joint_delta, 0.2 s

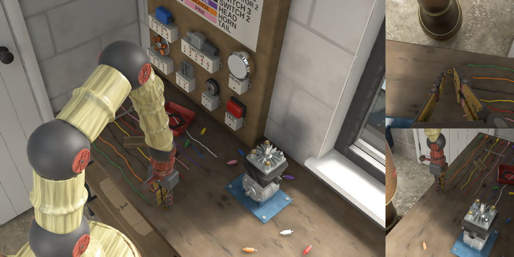R joints 10 17 51 101 1 11 9, 441 -71 52, 1 0 -100, 35 94 0, 23. Torso joints 334. Base. Camera -320 -410 1306, 65 21 -73, 32 -95 2

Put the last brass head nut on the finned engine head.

R501520506488497487597500 B500500500
